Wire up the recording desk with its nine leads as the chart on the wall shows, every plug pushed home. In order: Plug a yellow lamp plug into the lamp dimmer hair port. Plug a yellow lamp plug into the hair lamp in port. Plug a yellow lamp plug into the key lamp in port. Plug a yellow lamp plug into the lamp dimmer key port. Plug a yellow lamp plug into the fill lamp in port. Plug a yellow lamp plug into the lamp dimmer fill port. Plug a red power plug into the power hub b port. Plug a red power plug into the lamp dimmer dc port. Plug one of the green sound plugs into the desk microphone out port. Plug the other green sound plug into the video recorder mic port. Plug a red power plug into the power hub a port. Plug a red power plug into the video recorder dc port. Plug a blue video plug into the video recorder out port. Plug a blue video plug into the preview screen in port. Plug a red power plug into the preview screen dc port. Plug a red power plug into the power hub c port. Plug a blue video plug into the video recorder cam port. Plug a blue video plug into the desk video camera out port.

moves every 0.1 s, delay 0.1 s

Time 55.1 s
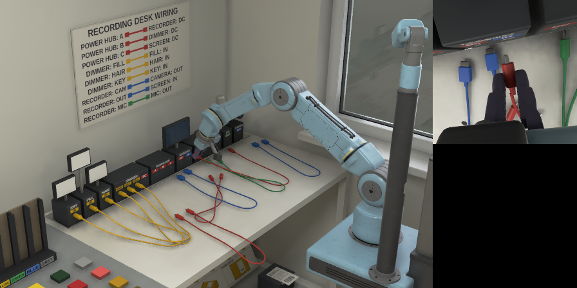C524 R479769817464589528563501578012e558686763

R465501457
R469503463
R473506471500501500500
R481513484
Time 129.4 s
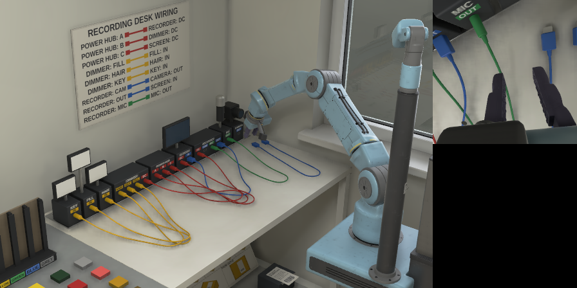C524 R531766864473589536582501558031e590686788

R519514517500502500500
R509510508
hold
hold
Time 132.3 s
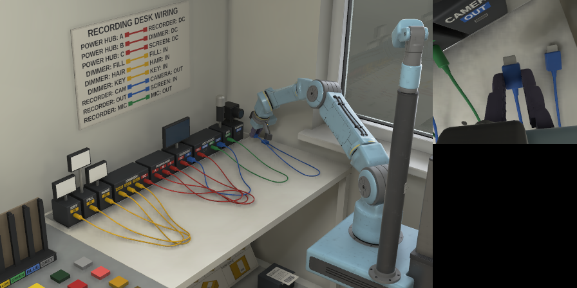C524 R535770876473589536581501558018e592696794

R461500464500493500500e486489488
R461500463500493500500e485490488
R462500464500493501500e483492487
R460500463500492501500
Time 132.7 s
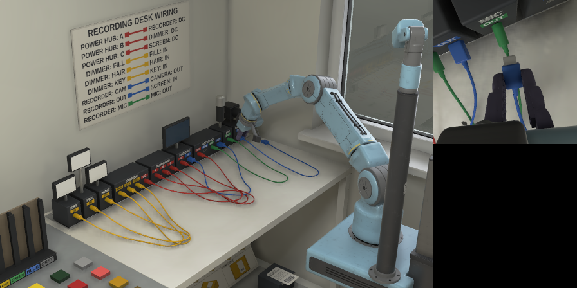C524 R520768861470589533575501566018e586691789

R462500464500493500500
R463500465500493500500
R467504471500494500500
R474508479500495500500
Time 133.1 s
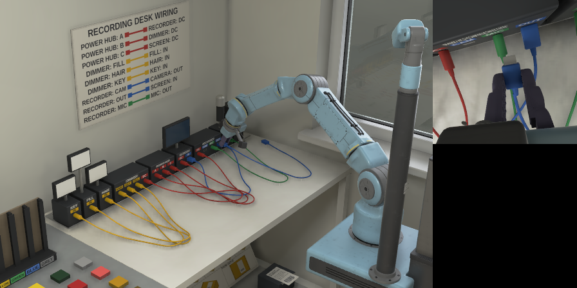C524 R503769845466589530567501574018e577688782

R483513491
R489516499
R496511502
hold
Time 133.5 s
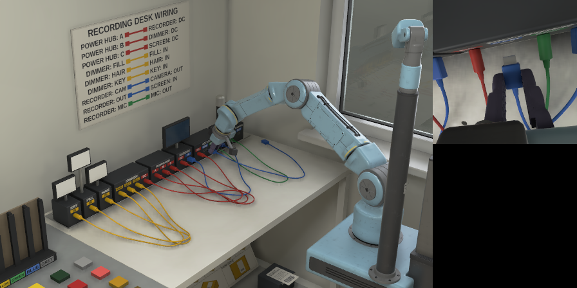C524 R495774839464589528564501577018e571693781

hold
hold
R496500504499500499500
R493499507498500499500
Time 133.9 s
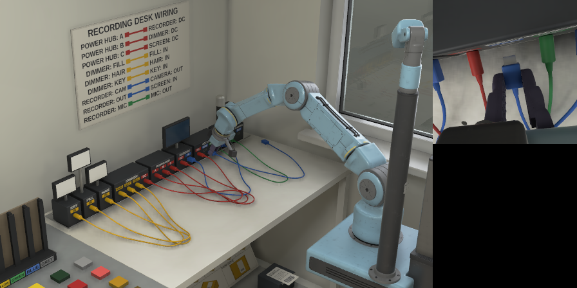C524 R495775839464589528564501577018e571693781

R493501506
R494500504
R492500505
R490500507
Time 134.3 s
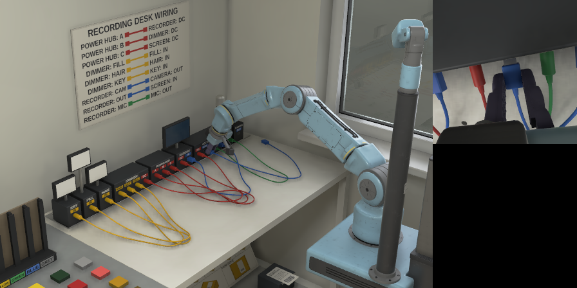C524 R492774842465590527564502577018e569698782

R492500507
hold
hold
R498500502
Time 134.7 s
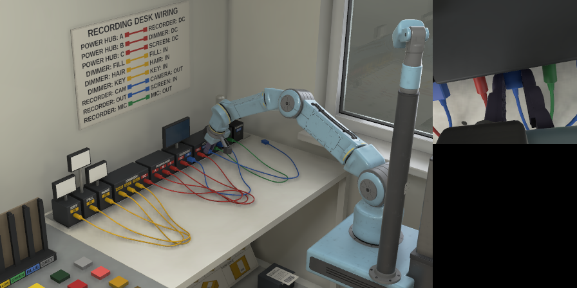C524 R490774843466590526564502577018e567701782

R500500500501499501510
R500500500501500501508
hold
R500501500500500500500
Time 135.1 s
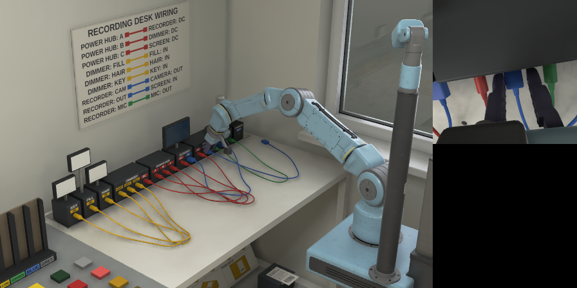C524 R490774843465590527564502577027e568700782

R501500500
R501497498
R502492496500500500504
R507484494
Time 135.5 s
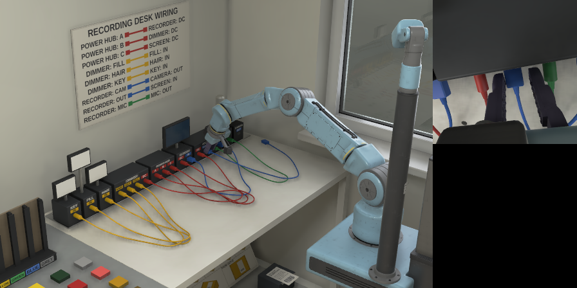C524 R491774842465590527564502577027e568699782

R513478497500501500500
R526483508501503501500
R537494520502505501500
R543500527502506502500
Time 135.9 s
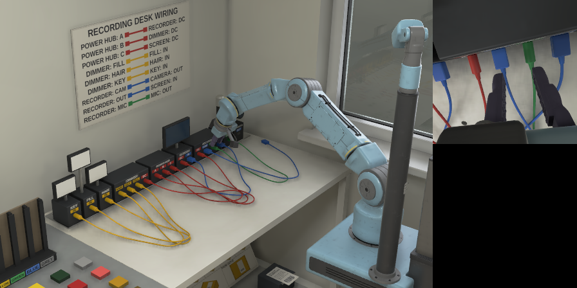C524 R499767844465589529566501575031e573691781

R544499528502506502500
R544499528502506502500
R544500528502507502500
R544500527502507502500
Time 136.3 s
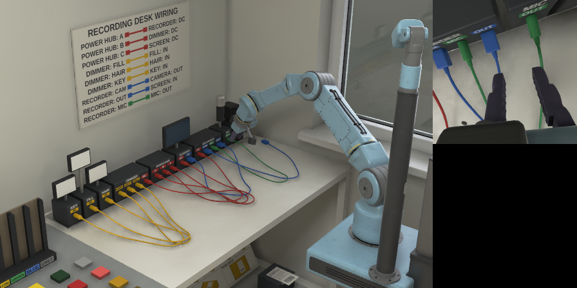C524 R518767856465587535573501569031e585687785

R544500527502506501500
R543500527502506501500
R542501527502506502500
R540504525502506502500
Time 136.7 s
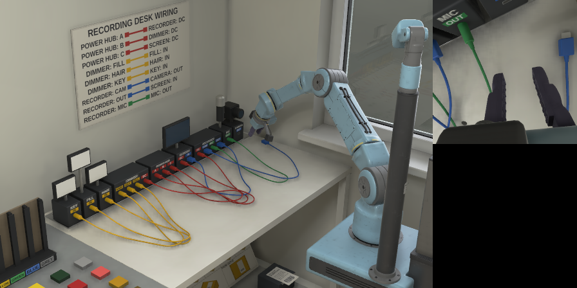C524 R536767868467585541579501561031e595685789

R536507522502506501500
R527511516502504501500
R519511512501503501500
R509507506
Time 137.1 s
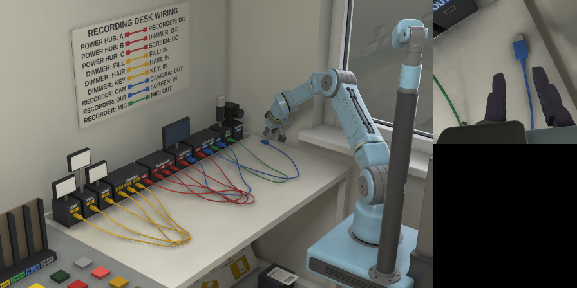C524 R550770877468583545583501556031e603688793

hold
R500500500
hold
R499502501
R496510506501499500500
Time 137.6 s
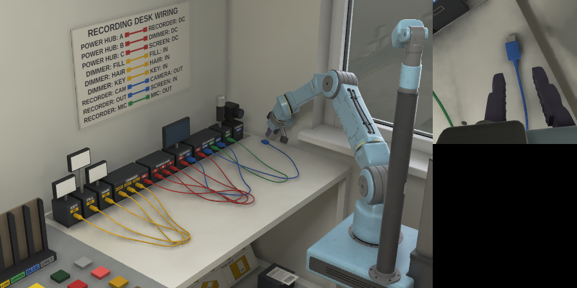C524 R551771878468583545584502555031e605689795

R493519511501498500500
R493521513500498500500
R494518511500498500500
R496515509
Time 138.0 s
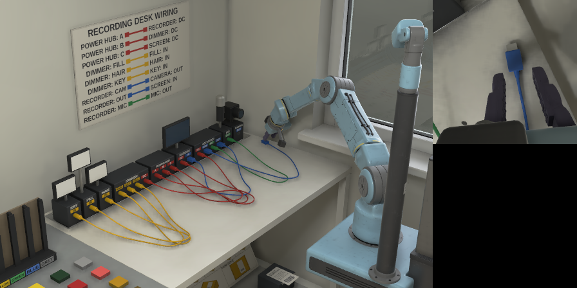C524 R549778882468583545582501557031e603697798

R497512507
R499506504
hold
hold
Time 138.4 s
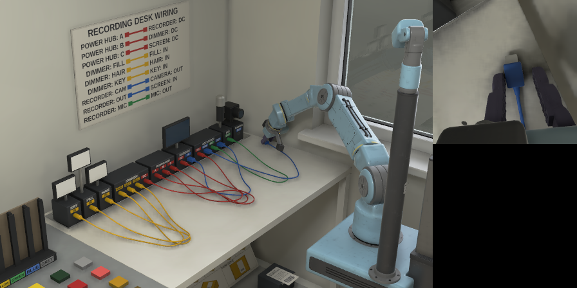C524 R548783885467583545582501558031e602703800

R500500500500500500469
hold
hold
hold
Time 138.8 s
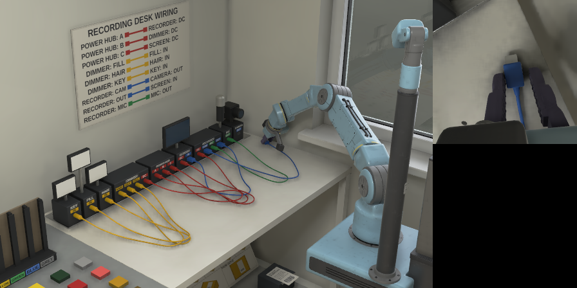C524 R548782885467583545582501558022e602703800

hold
hold
hold
hold
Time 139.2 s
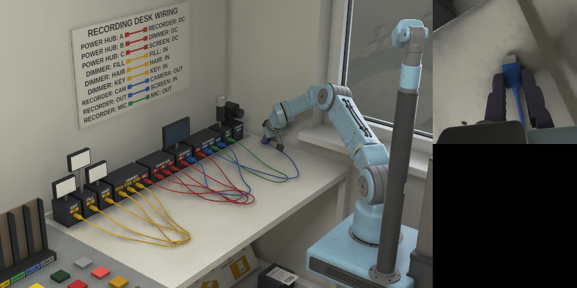C524 R548782885467583545582501558019e602703800

R496490499500499500500
R490481497500497500500
R480481494500492500500e500497499
R471489492500487500500e500506502
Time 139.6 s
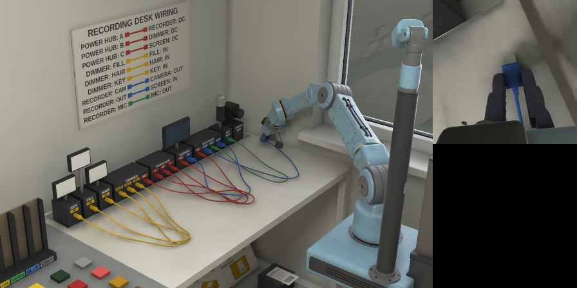C524 R546779884466583544581501559019e602701799

R467494491500484500500
R468495491500485500500
R475496496500490500500
R483498502
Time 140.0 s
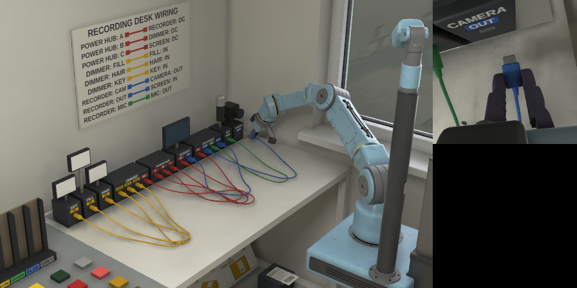C524 R533775881458583536566501575019e600705800

R491500503
hold
hold
hold
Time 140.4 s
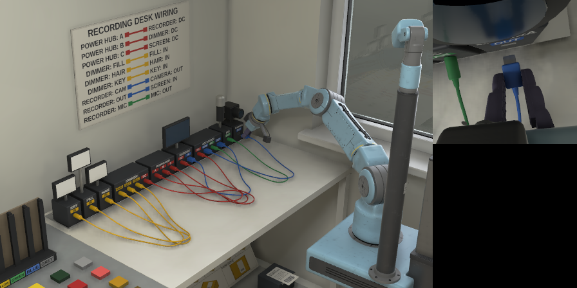C524 R528774881456583535564501577019e597709801

hold
R497499504500500499500
R494499506499501498500
R492500506
R493500505
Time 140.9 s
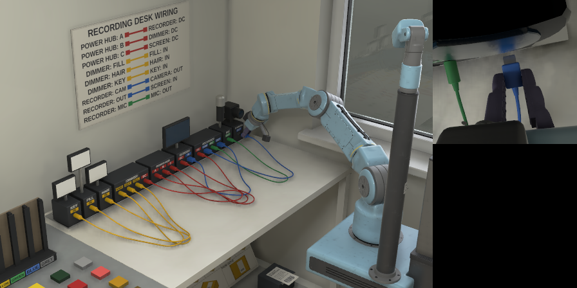C524 R527774882458584534564501577019e594711800

R493500506
R490500507
hold
R494500504
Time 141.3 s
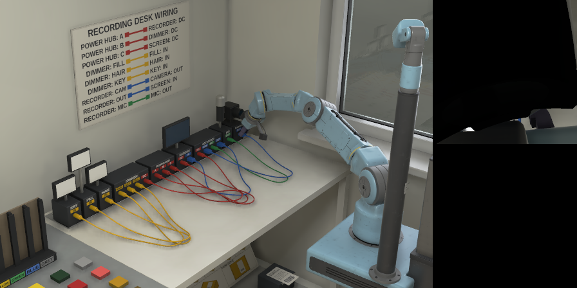C524 R524774884459585534565501576019e589718800

R496500503
hold
hold
R498500501
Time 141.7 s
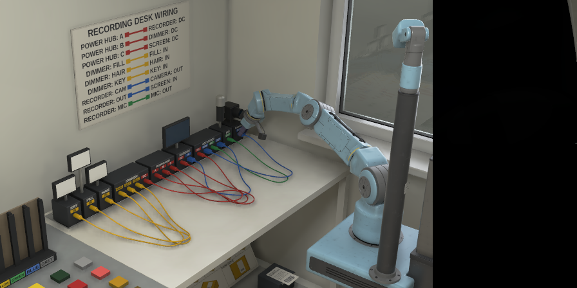C524 R524774885459585534565501576019e588719800

R499500500501500501510
R499500499501500500508
hold
R500500500
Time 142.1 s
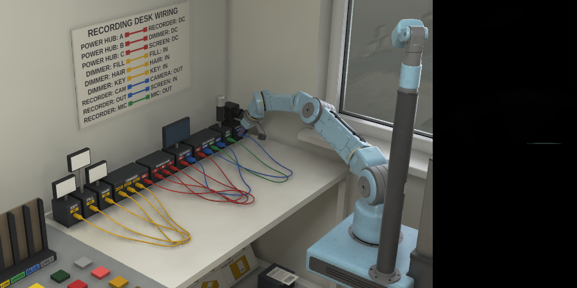C524 R523774884459584535565500576027e589717800

hold
R501497498
R502492495
R506483493
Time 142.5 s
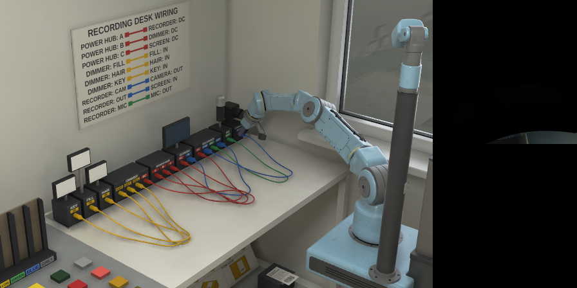C524 R524773884459584535564500576027e590716800

R511477490500500500503
R520473484
R525473476499500500540
R526475469499500500540
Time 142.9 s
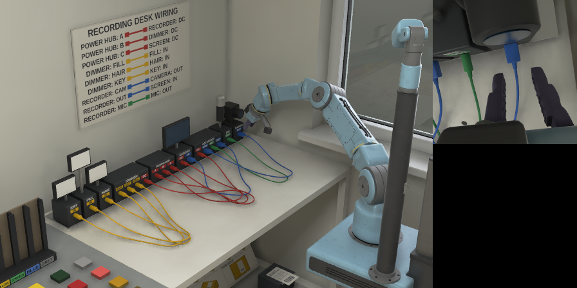C524 R530763878459584535565500576032e597702798

R524480463498499499536
R520485457497499498500
R516489453497499497500
R512491452496499496500
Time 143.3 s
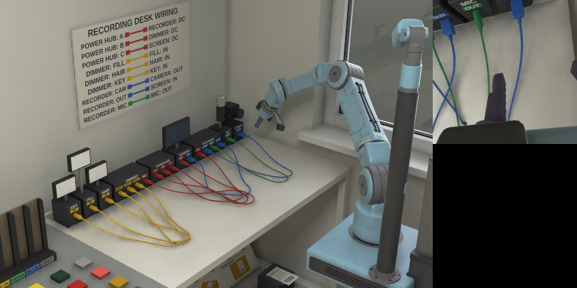C524 R540755861460586533564501577072e608680790

R512492452496500496500
R512492451496500496500
R512492450496499496500e508472472
R512493452496499496500e508475473
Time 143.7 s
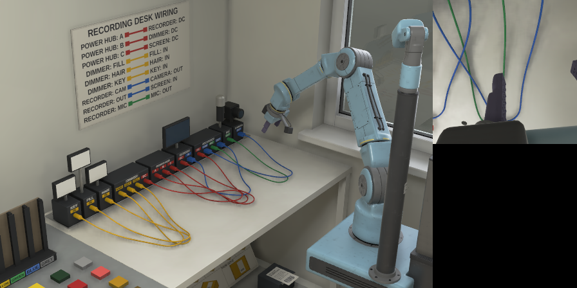C524 R546752840465589528564501577072e611664778

R511493454496499496500
R508494462497499497500
R506496473497499498500
R504498487
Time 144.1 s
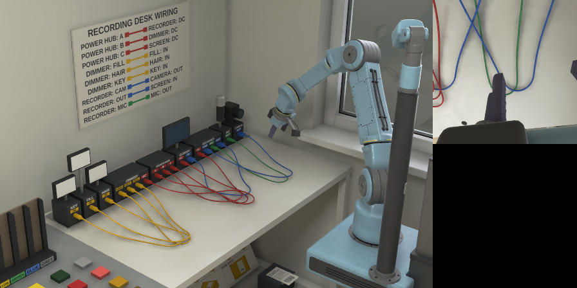C524 R551749822469592524563501577072e614654766

R501499495499500499500
hold
hold
hold
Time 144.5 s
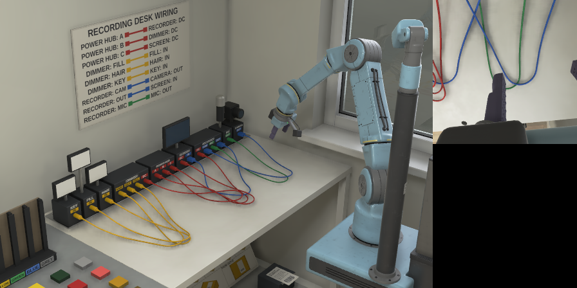C524 R551749820470593523563501577072e614653764

hold
hold
hold
hold
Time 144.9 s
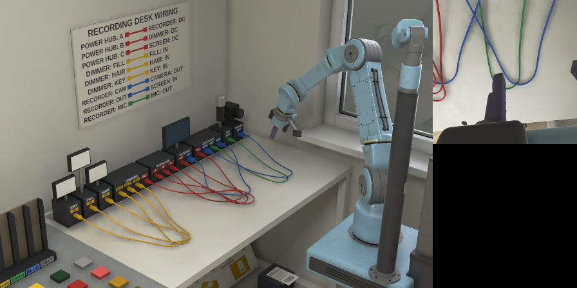C524 R551749820470593523563501578072e614653764

hold
hold
hold
hold
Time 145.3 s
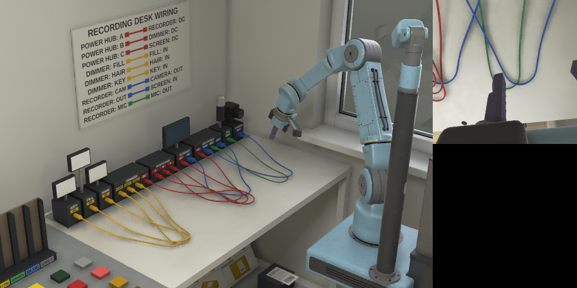C524 R551749820470593523563501578072e614653764

done
